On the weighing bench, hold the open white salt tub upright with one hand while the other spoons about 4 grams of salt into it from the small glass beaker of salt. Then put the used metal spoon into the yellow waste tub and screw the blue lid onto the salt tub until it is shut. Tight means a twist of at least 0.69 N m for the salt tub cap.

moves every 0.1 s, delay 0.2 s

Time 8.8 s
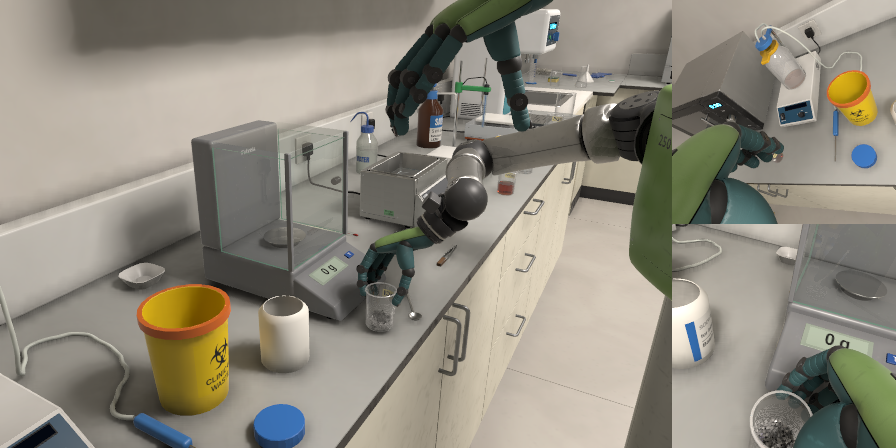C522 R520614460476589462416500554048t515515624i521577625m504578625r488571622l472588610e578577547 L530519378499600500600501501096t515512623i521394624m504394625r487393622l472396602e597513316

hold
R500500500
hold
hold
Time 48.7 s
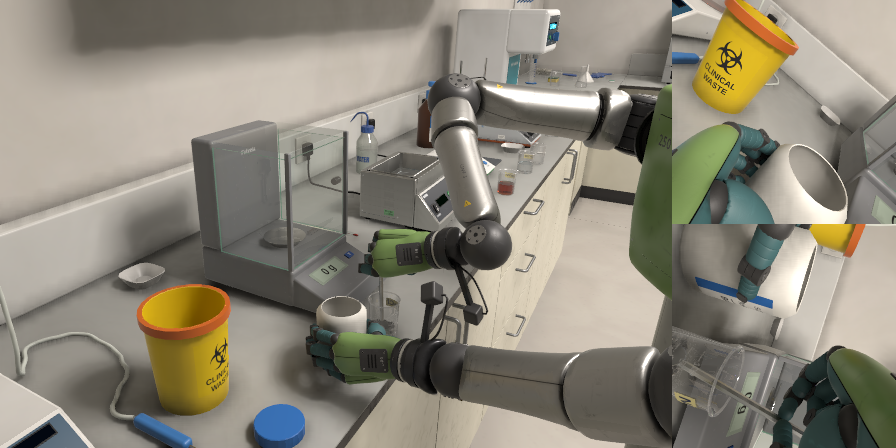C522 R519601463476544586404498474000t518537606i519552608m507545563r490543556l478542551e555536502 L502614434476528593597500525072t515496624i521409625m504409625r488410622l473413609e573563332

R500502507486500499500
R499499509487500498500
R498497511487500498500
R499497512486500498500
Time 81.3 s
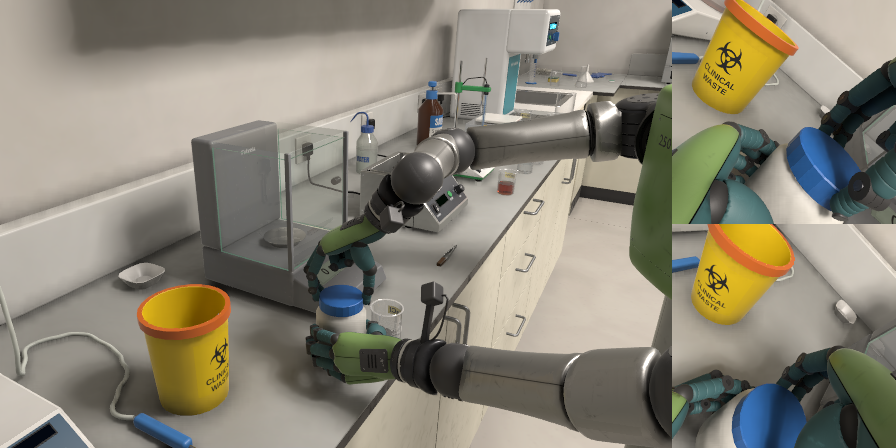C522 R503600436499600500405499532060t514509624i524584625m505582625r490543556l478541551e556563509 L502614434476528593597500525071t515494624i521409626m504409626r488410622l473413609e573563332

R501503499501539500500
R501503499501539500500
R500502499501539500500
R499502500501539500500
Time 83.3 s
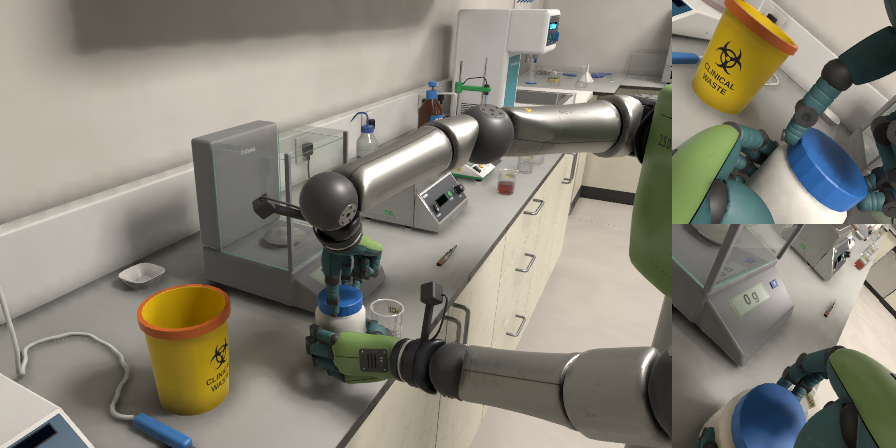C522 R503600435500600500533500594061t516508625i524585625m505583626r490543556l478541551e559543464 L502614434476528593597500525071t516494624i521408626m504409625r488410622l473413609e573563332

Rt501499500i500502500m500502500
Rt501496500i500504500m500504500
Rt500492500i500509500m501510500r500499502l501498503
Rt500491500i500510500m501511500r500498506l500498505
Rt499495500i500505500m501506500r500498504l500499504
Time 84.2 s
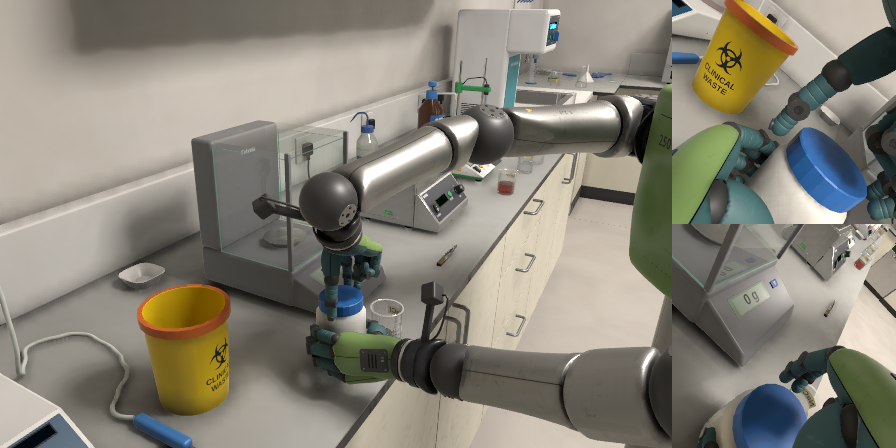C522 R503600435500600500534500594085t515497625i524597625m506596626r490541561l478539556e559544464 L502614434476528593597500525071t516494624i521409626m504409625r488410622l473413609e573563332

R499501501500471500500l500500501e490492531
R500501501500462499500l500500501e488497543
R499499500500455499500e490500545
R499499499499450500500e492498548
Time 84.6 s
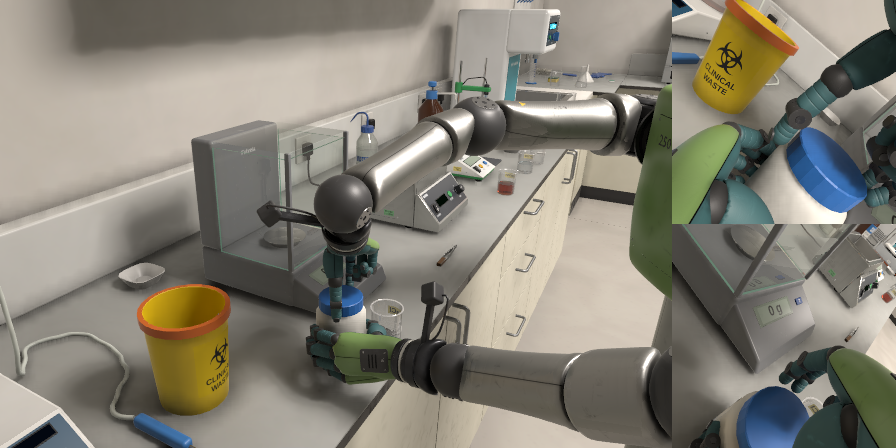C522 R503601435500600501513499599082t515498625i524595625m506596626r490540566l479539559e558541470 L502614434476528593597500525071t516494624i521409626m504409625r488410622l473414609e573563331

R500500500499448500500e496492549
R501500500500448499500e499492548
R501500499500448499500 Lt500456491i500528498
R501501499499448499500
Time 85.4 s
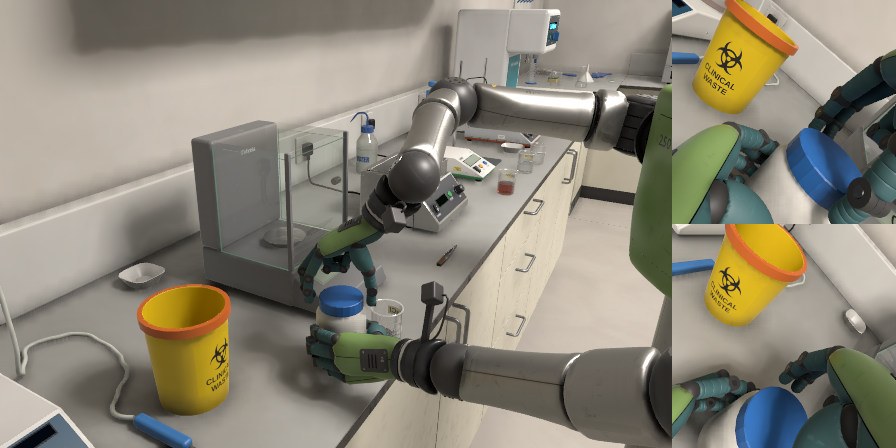C522 R502600435500600501402500518082t515498625i524595625m506596626r490540566l479539560e556539511 L502614434476528593597500525071t515494624i521409626m504409625r488410622l473413609e573563332

R500500501499454499500e508508524
R499500501499459499500
R499501500499462499500
R499501500499462500500
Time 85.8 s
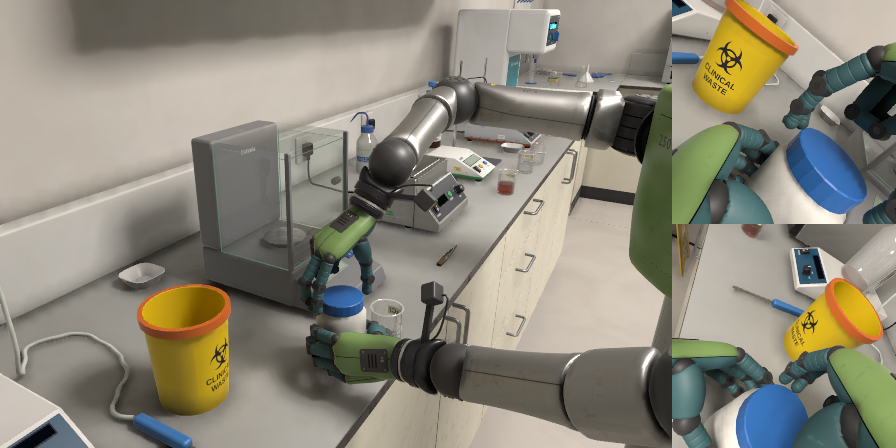C522 R503600435500600501421501439082t515498625i524595625m506596626r490540566l479539560e559540525 L502614434476528593597500525071t515494624i521409626m504409625r488410622l473413609e573563332

R499501500499462500500
R500500499500460500500e495534485
R500501499500456500500e493536473
R500502501500462499500
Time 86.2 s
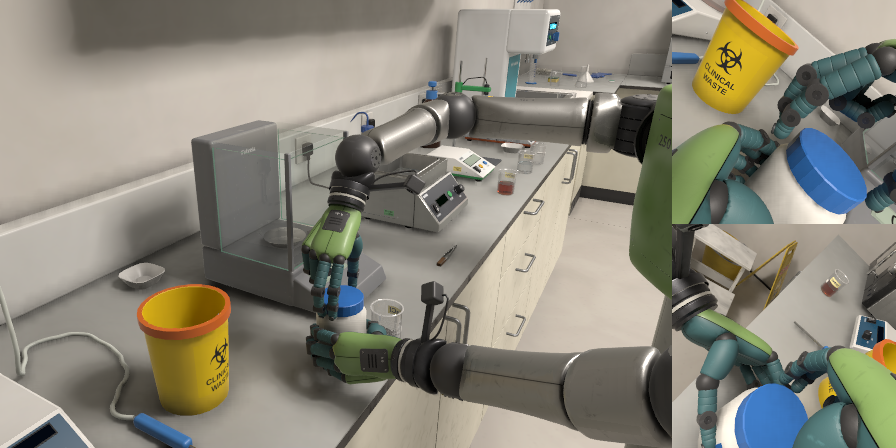C522 R502600435500600500467500406082t515498625i524595625m506596626r490540566l479539560e560548526 L502614434476528593597500525071t515494624i521409626m504409625r488410622l473413609e573563332

R500500500500479500500
Lt502456491
hold
Rt500504500i500495500m500496500
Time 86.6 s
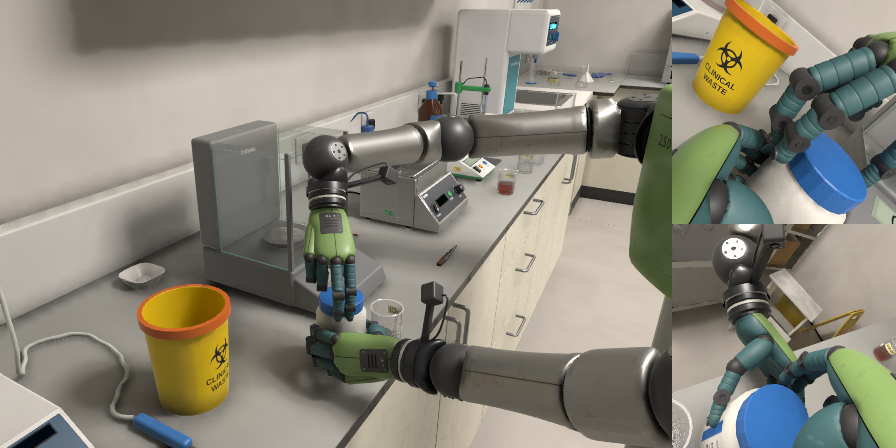C522 R502600435500600500510500400082t515498625i524595625m506596626r490540566l479539560e557558516 L502614434476528593597500525071t515494624i521409626m504409625r488410622l473414609e573563332

R500500500
Rt500504500i500495500m500496500
Rt499504500i500495500m500495500
Rt499504500i500495500m500495500
Rt500504500i500495500m500495500
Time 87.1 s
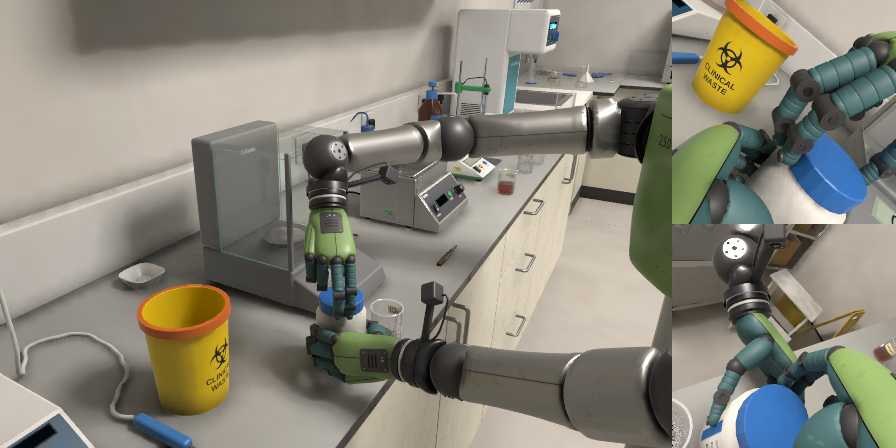C522 R502600435500600500509500400075t516502625i524591625m506592626r490540566l479539560e557557516 L502614434476528593597500525071t515494624i521409626m504409625r488410622l473413609e573563332

Rt500504500i500499500m500495500
Rt500499500m500495500
Rt500505500i500496500m500497499
Rt501524498i499488500m500490498r500500498l500500498
Rt503541493i499480498m500482496r500500497l501500497 Lt503455491
Rt504545490i498477497m500479495
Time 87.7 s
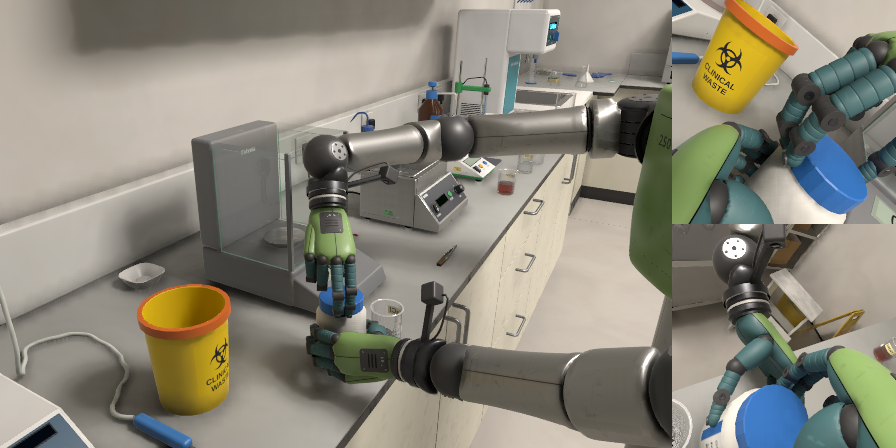C522 R502600435500600500509500400066t515505625i524586625m506585626r490540566l479539560e557557516 L502614434476528593597500525071t515494624i521409626m504409625r488410622l473413609e573563332

Rt504545488i498475496m500477494r500500497l501501497
Rr500500497
Rm499477494l500500498
Rr500500497l500500498
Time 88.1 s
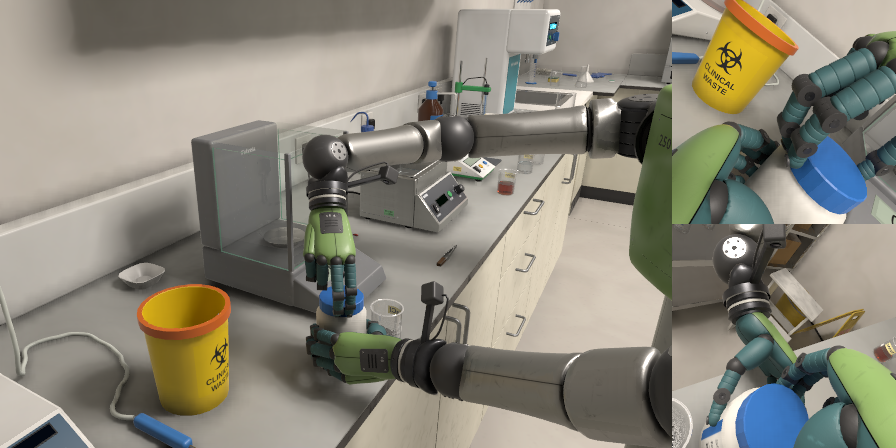C522 R502600435500600501509501400061t514509625i524585625m506585625r490540562l479539556e557557516 L502614434476528593597500525071t515494624i521409626m504409625r488410622l473414609e573563332

hold
Rr500501497l500501498
hold
R500501500500507500500
R500502500500521500500t505545488r499501499l500501499
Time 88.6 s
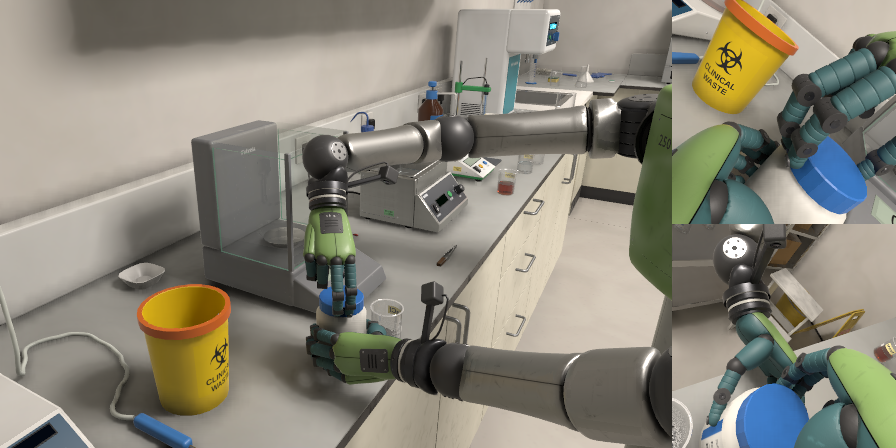C522 R502600435500600501509501400061t514509624i524585625m506585625r490540559l479540553e557557516 L502614434476528593597500525071t515494624i521409626m504409625r488410622l473413609e573563331

R500503501500532500500
R500503502500537500500
R500503501500537501500i497475496r500501499l500500499
R501504501500537501500
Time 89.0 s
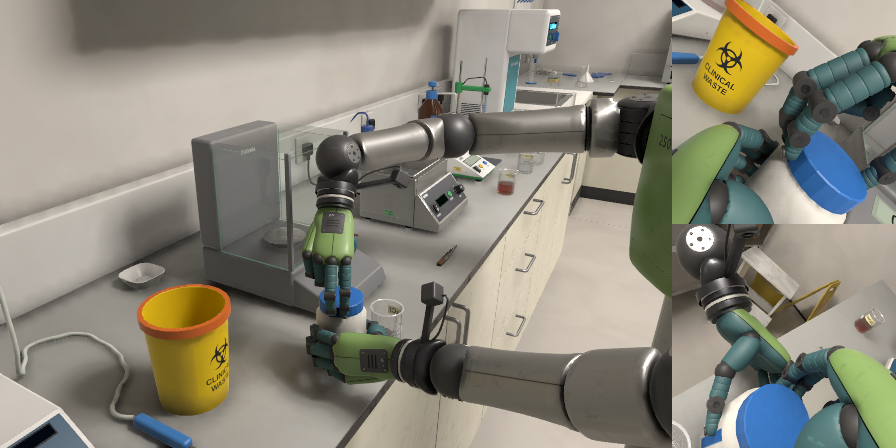C522 R502600435500600501489501401061t514509624i524585625m506584625r490541557l478541552e559557522 L502614434476528593597500525071t515494624i521409626m504409625r488410622l473413609e573563331

R501503501500536500500
R500503501500536500500
R500503501500537500500
R501503501501537500500
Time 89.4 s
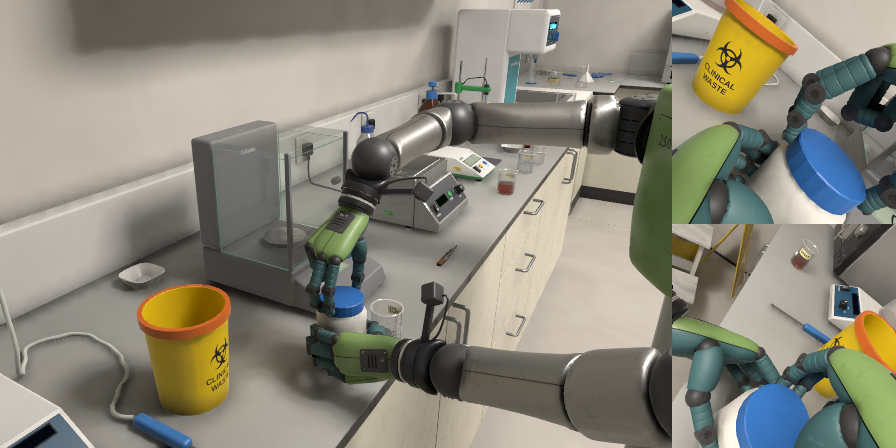C522 R503600435500600501433501426061t514509624i524585625m505584625r490542556l478541551e560551528 L502614434476528593597501525071t515494624i521409626m504409625r488410622l473413609e573563331

R501504501501537501500 Lt504455491
R500504501501537501500
R500503501501537500500
R500503501501537500500
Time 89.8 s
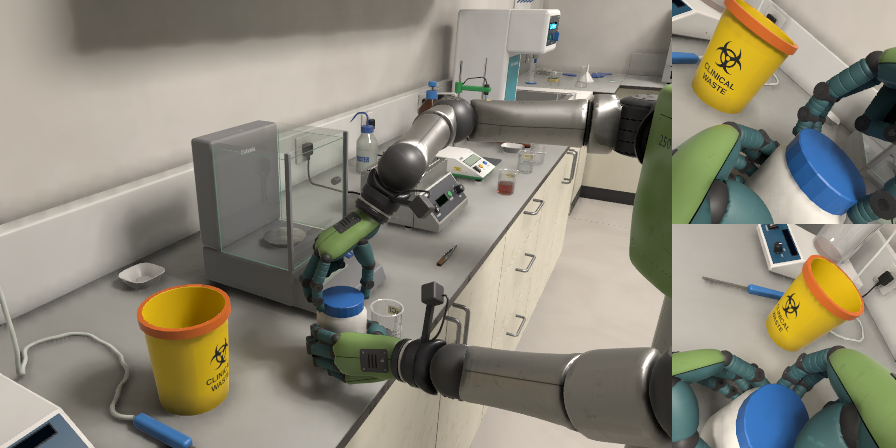C522 R503601435500600500404500471061t515509624i524585625m505584625r490542556l478541551e558550523 L502614434476528593597500525071t515495624i521409626m504409626r488410622l473413609e573563332

R501503501501537501500
R501503500501537501500
R500503500501537500500
R501504500501537500500
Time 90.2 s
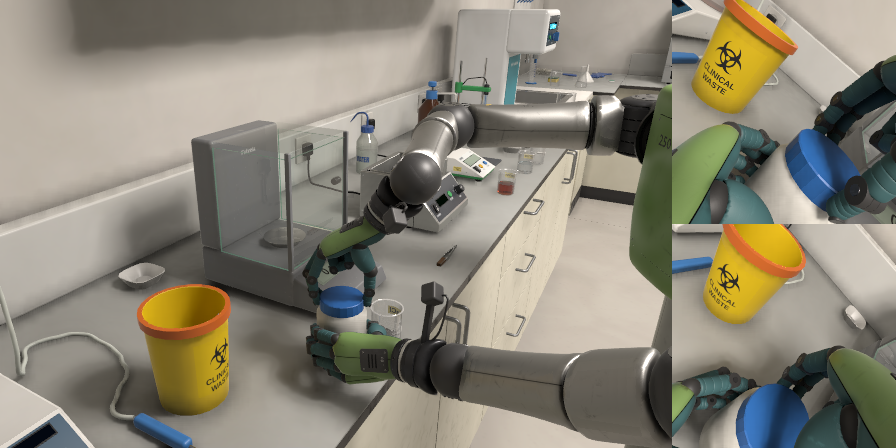C522 R503601435500600500403500525061t515509624i524585625m505584625r490542556l478541551e555551511 L502614434476528593597501525071t515495624i521409626m504409626r488410622l473414609e573563332

R501503501501537500500
R501503500502537500500
R501503500502538500500 Lt505455491r500507500
R502504500501538500500t513545489r500501500
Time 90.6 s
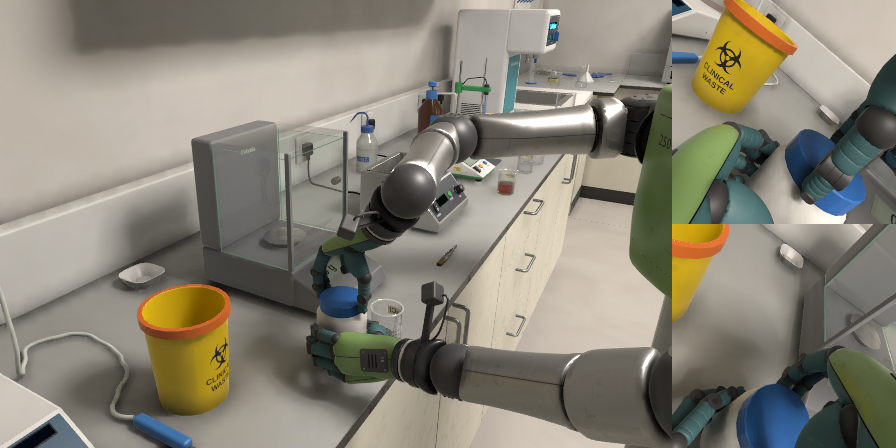C522 R503601435500600499426501567061t513509624i524585625m506585625r490542556l478541551e554554497 L503614434476528593597500525071t515495624i521409626m504409626r488410622l473413609e573563332

R502503501501534500500t518544489m498475494
R501503501501525500500t522544489
R502503500500518499500t524544489m497474494 Lt507454491i498525498m499513498
R500500500500500500500t526545489 L500500500500500500500
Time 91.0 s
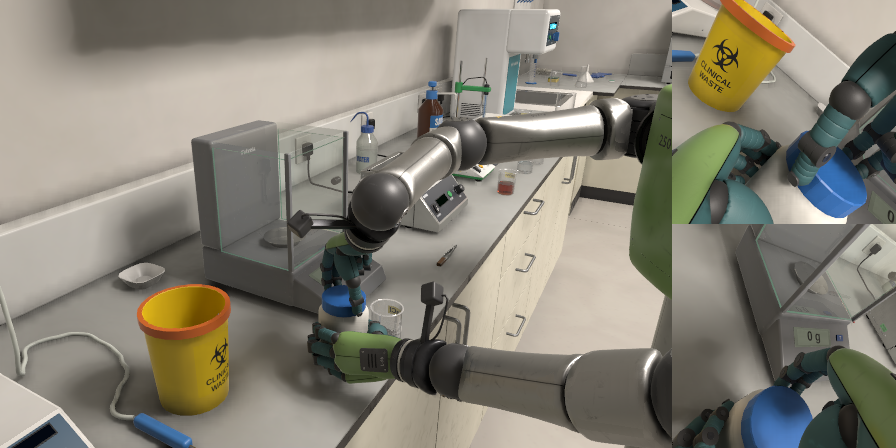C522 R503601435499600500470500595060t503510623i526583625m508586625r490543556l478541551e555551483 L503614434478528594597500523070t514495624i522410626m505410626r488410622l473413609e573563331

Rt527545488i494476496
hold
Rt524546487
hold
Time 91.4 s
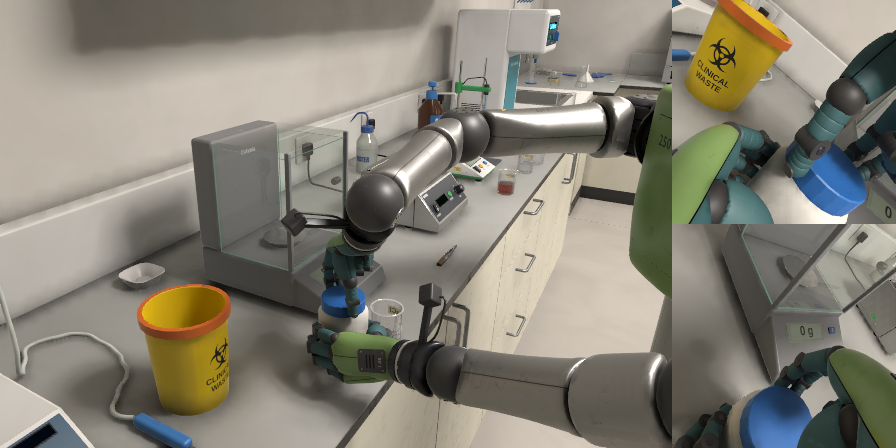C522 R503601435499600500478499597061t507509624i526583625m508586625r490543556l478541551e555548482 L503614434481528594598500520070t514495624i521410626m504410626r487410622l473414609e574564330

R500500500500500500500 Lt507454490i499525497
hold
hold
hold
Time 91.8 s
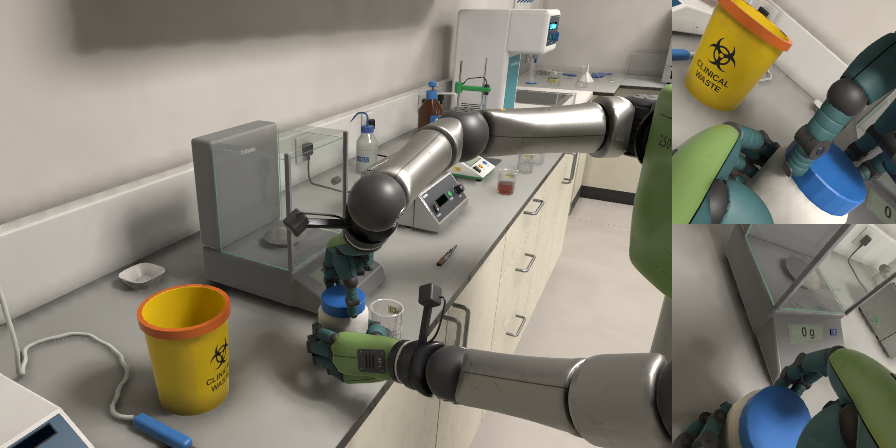C522 R503601435499600500475500597061t510509624i526584625m507585625r490543556l478541551e555548482 L503614434481528594598500520070t515495624i521410626m504410626r487410622l473413609e574564330

hold
Rt514527497i497486499m498486498
Rt501502500i500499500m500499500
Rt500499500i500501500m500501500
Rt500498500i500502500m500501500
Rt501498500i499502500m500501500
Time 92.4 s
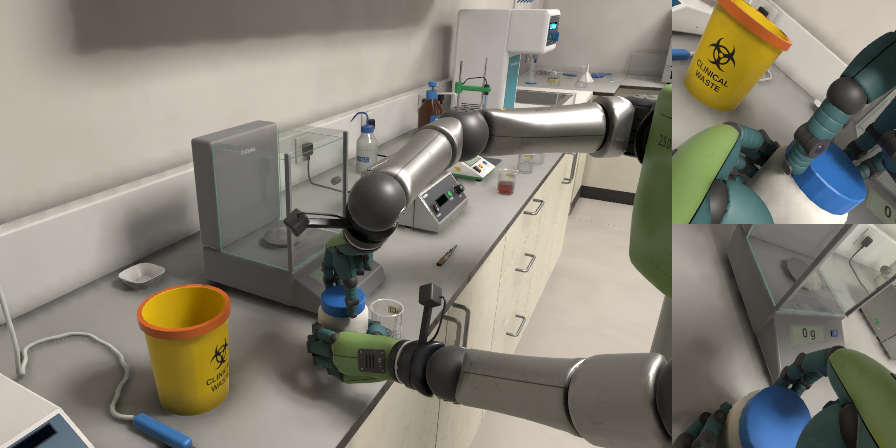C522 R503601435499600500475499597062t509508624i526584626m507586625r490543556l478541551e555548482 L503614434481528594598500520070t515495624i521410626m504410626r487410622l473413609e574564330

Rt501498500i499502500m500502500
Rt502492500i499507500m499507500r500499502l500499501
Rt504490500i498513500m499513500r500500504l501498505
Rt504493500i498512499m499509500r500499504l500499504 Lt501455490i500527498m501513498r500506499
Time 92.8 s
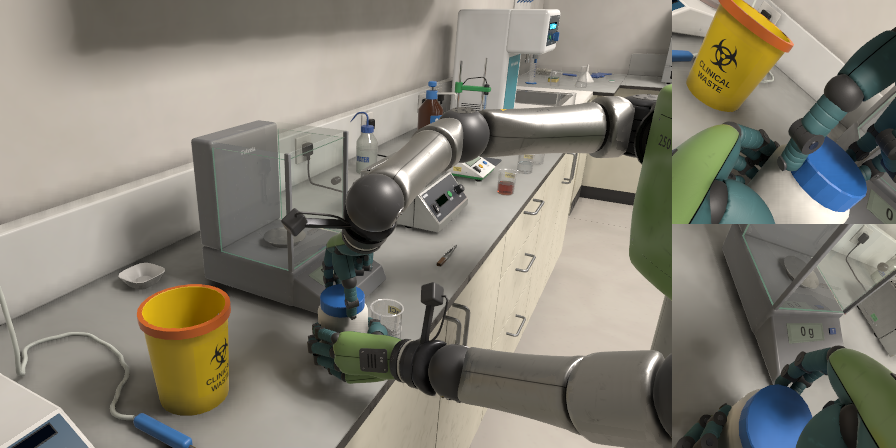C522 R503601435499600500477499597067t509506624i526587625m508588625r490543556l478541551e555548482 L503614434479528594598501522070t518495624i520410625m503410625r487411622l473413609e574563331

Rt503498500i499504500m499503500r500497504l500499503
R500498500500501500500t502501500i500497500m500497500r500497504l500500502 Lt499455490r501507500
R500493500500502500500i500495500m500496500r500499505
R499487501500503500500l501500502e500490498
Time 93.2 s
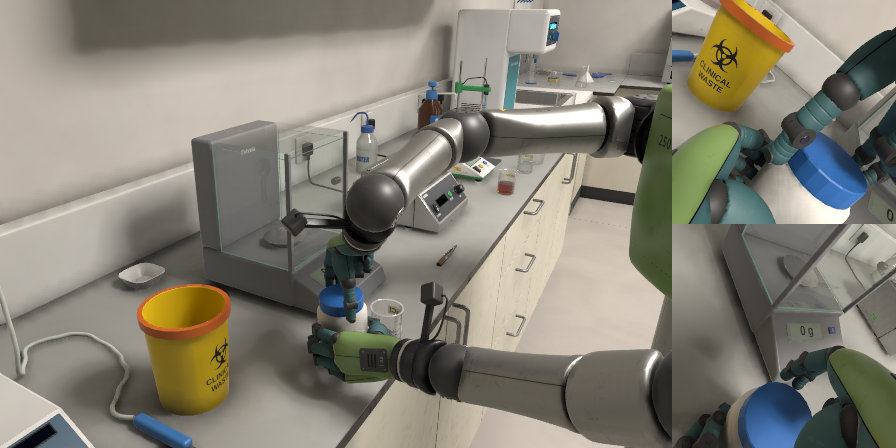C522 R503601435499600500478500597088t514497624i524600625m506600625r490541561l478540555e555548482 L503614434479528594598500522070t519495624i521410625m504410625r487412621l473413609e573563331

R499481501r500500502e501483498
R500480500r500500501l500500502e501481499 Lt499455490
R500483499l500500502e501485499
R500489500e501491499
